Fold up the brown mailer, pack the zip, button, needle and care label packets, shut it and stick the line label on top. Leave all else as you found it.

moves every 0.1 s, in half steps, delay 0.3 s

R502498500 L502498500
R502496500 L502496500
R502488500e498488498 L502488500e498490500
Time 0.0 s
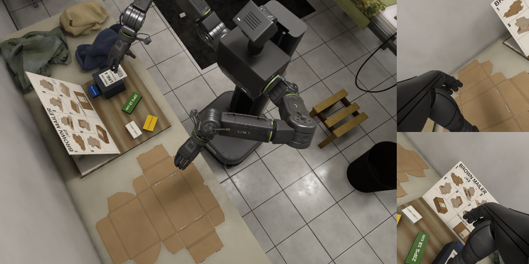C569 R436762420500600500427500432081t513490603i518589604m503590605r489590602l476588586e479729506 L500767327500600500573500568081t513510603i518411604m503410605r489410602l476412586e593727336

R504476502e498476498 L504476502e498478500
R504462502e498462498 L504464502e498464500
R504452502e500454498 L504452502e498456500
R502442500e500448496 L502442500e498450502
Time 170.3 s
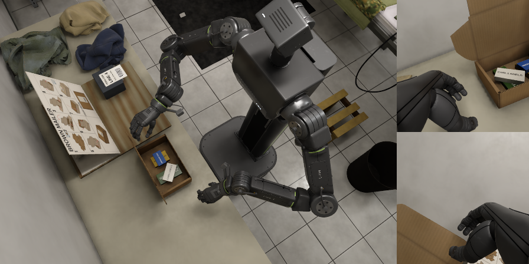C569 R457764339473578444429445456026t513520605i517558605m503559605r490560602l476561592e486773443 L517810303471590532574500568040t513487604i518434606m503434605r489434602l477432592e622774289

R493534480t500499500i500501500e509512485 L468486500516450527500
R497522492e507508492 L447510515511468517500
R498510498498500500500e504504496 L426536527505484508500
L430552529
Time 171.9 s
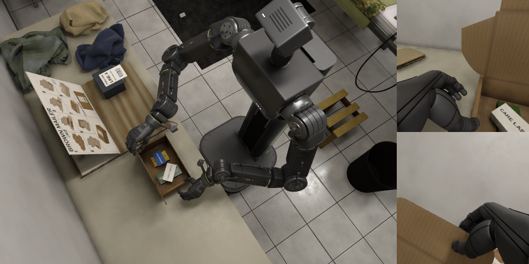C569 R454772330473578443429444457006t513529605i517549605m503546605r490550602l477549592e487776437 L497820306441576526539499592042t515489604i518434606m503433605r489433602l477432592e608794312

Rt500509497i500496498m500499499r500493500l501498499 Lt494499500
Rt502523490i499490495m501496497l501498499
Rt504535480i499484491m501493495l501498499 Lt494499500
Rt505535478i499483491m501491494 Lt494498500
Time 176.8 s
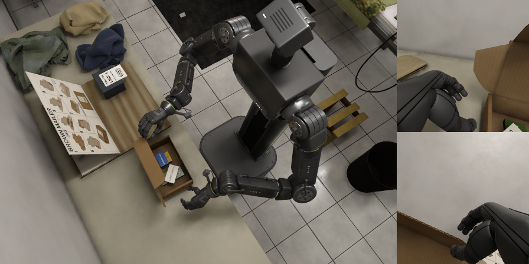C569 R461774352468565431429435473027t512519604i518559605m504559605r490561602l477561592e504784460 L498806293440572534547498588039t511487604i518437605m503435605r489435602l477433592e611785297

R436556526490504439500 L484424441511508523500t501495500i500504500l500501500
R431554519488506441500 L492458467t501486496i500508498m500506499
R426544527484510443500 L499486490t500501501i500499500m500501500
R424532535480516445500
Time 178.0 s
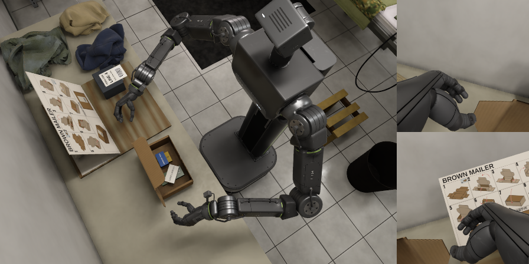C569 R437788369509556418401501490028t512519604i518560605m503560605r489560602l477561592e495768473 L492788280432557546556499583028t513481605i518441605m503440605r489440602l477438592e609774286

R502500502 L506500502
hold
R504500502
hold
hold
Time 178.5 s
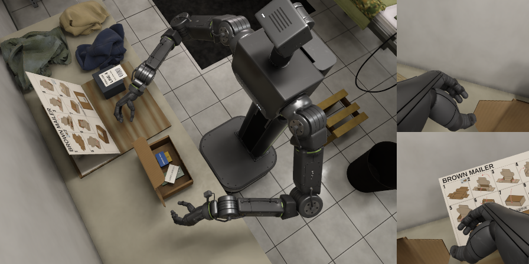C569 R437788369509556418401500490028t512519604i518560605m503560605r489560602l477561592e496768473 L492789280432557546556499583028t513481605i518441605m503440605r489440602l477438592e610774286

hold
R514508471502504498500i500499500m500499500r500499500l500499500 L472508502500504500500t500499500i500501500m500501500r500501500l500501500
R524518441502510498500e508554442 L443516506502510500500
R525526429e511558431 L435526514
R516528437 L447530521l500501500
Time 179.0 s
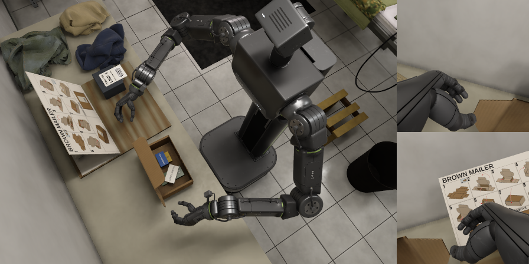C569 R437789369509556418401500490028t512519604i518559605m503560605r489560602l477561592e496770472 L492789280432557547556499583028t513481605i518441605m503440605r489440602l477438592e609775286

R507528454 L464528526
R502524470 L476522526
R501516484 L489514519
L495508510
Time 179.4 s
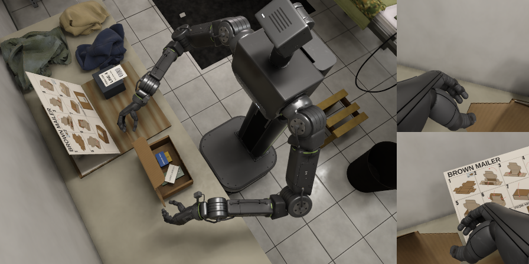C569 R440794358506557418400502494027t512519604i518559605m503559605r490559602l477561592e497779460 L481794282434556550560498580026t513480605i518442605m503441605r490441602l477439592e598778288

hold
Rt500503500i500498500m500497500r500497500l500497500 Lt500497500i500502500m500502500r500503500l500502500
Rt500505500i500496500m500495500r500495500l500495500 Lt500495500i500505500m500505500r500505500l500505500
Ri500496500m500495500r500495500 L502498502t500495500r500505500
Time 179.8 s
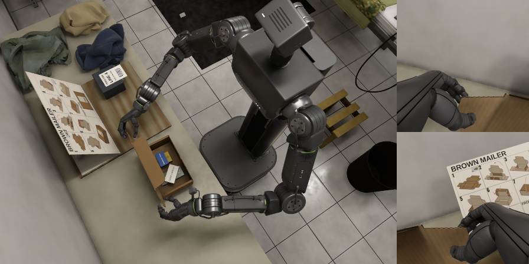C569 R440796355506557418400501494027t512519604i518559605m503559605r490559602l477561592e498780458 L479796285434556550560498580026t513480605i518442605m503441605r490441602l477439592e597779290

Rt500504500i500496500m500495500r500495500l500495500 Lt500495500i500505500m500505500r500505500l500505500
Rt500504500i500495500m500495500r500495500l500495500 Lt500495500i500505500m500505500r500505500l500505500
Rt500504500m500495500r500495500l500495500 Lt500495500i500505500m500505500r500505500l500505500
Rt500504500i500495500m500495500r500494500l500495500 Lt500495500i500505500m500505500r500505500l500505500
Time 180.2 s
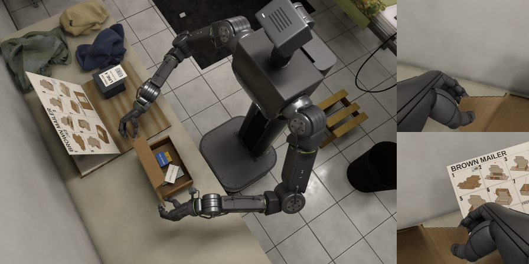C569 R440796354506557418400501494018t512524604i518555605m503554605r490555602l477556592e498780458 L479796285434556550560498580017t513476605i518446605m503445605r490445602l477444592e596779290

Rt500504500i500495500m500495500r500494500l500495500 Lt500495500i500505500m500505500r500505500l500505500
Rt500504500i500495500m500494500r500494500l500495500 Lt500495500i500505500m500505500r500501500l500505500
Rt500499500i500495500m500494500r500500499l500495500 Lt500500499i500505500m500505500l500506500
Rt500499500i500495500l500496500 Lt500498499i500504500m500501500r500502499l500505500
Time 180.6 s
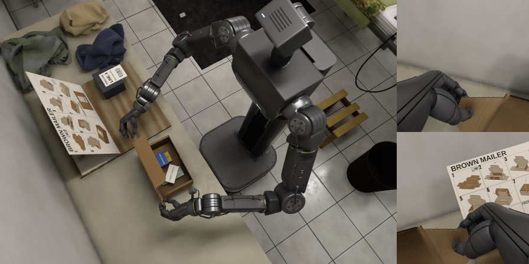C569 R440796354506557418400501494008t512528605i518549605m503548606r489549603l477549592e498780458 L479796285434556550559498580006t513470605i518452605m503452605r489451603l477450592e597779290

Rt501505499i500498499m500499499r500497499l500495500 Lt500490496i500503498m501502498l500505500
Rt502515496i499496498m500498498r500498499 Lt501481493i499507496m501503497r500503499
Rt503522492i499493496m500496497 Lt502476490i499509495m501505497r501503499
Rt502522491i499493496m501494496r501496498 Lt503479492r501504499
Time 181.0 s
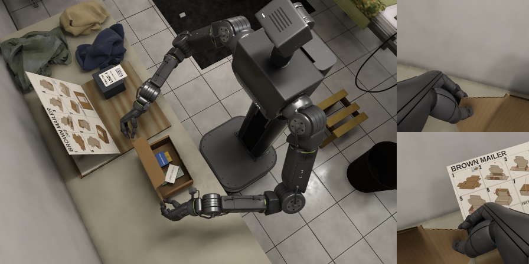C569 R440796355506557418400501494004t512527605i518544606m503543606r489548602l477545592e498780458 L479796285434556550560498580003t513470605i518456606m503454606r489451602l477456592e597779290

Ri500491496m501492496l500499500
Rt502519492 Lm500506497r500504498
Li499510495r500505498
hold
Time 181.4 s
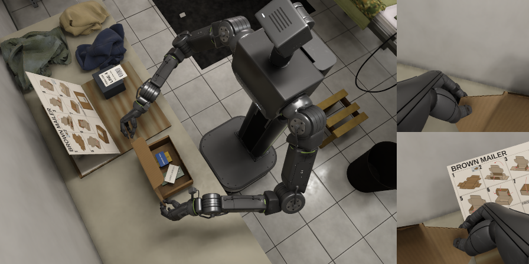C569 R440796354506557418400501494000t512532604i517543604m503544605r489548602l477542592e498780458 L478796285434556550560498580000t513466604i518456605m504454605r490451603l477458592e596779290

Rr500497499
R504498504 L506498502
R519496509 L519498511
R539496517498502502500 L533498522498500502500
R553498516498506502500 L540498535498494502500
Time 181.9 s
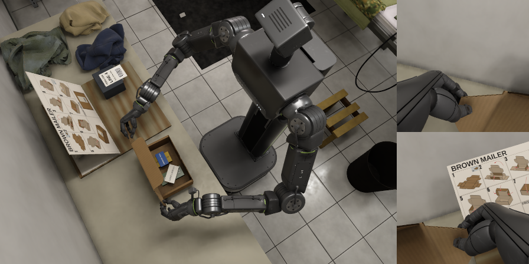C569 R440797354506557418400501494000t513532604i519542604m504544605r489547602l477541592e498780458 L479796285434556550560499580000t513466604i518456605m504454605r489452602l477458592e597779290

R559498510498516504500 L539498545498484502500
R560498496500532502500 L529500552500468502500
R557500484500546500500e595576430 L518500557502454502500e494578616
R554500473498554500500t503516494i497488495r501497499e599574402 L506500559502446500500t503483492i499513494r501501500
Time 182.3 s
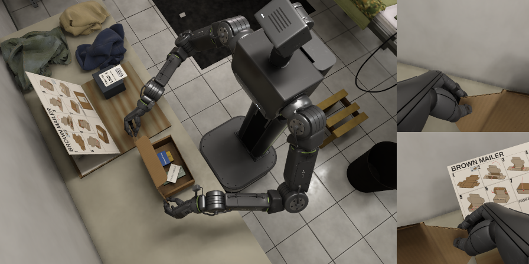C569 R446796357503556417400500496000t512533604i519542604m504544605r489547602l477541592e504784461 L484796289433557548558500582000t513466604i518456605m504454605r489452602l477458592e603783294

R548500467498554500500i497487494r500499500e593562392 L498502556502446500500
R541502463498546500500e577542399 L493502552502454500500t500483492i498512495m500503499
R535504462498536500500t502517493m500495498e549524419 L489504547500464502500e462528592
R530506466498524500500e526512444 L489504543500474502500e474514558
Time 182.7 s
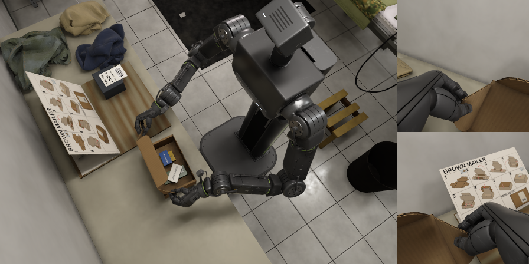C569 R455796355480556420403499524000t513533604i517545605m504543605r490544601l477541592e521796447 L487796298422556528534500594000t515465604i519454605m504456604r490456601l477458592e600796315

R528510472498516502500t500517493i503488495e516506467 L492510538500482504500e488508533
R531518482496508504500e520504493 L504518532498492506500e511502511
R539530493493502508500t498515494m501490496e531504516 L518528529497498510500t497484493r500501500e536500496
R544538503491496509500t500517492i500485494m501491495 L528540530495504512500e554500500
